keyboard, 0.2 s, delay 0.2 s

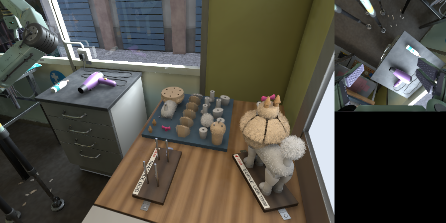R -748 300 1078, 0 100 0, -28 0 96, 120. Base. Camera 631, -4 57 82, 100 7 0

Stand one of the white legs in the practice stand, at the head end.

B 38 -8 -1.0
